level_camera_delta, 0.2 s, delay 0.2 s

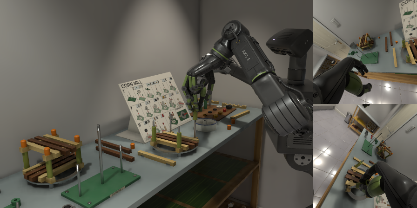R 166 368 1276, -3 100 1, -73 -1 -68, 6, tips 15 33 124, 23 49 125, 6 59 125, -10 43 56, -22 42 51. L 133 237 961, 1 100 -1, 100 -1 -7, 33, tips 15 -23 125, 24 -71 125, 6 -71 125, -10 -40 66, -22 -39 59. Base. Camera 545, -1 26 97, 100 2 0

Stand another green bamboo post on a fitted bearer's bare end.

R500517499500500500494t500509498i500499500m500492496r500500500l500500500 L500500500500500500501t500501500i500500500m500499500r500500500l500500500 B500500500
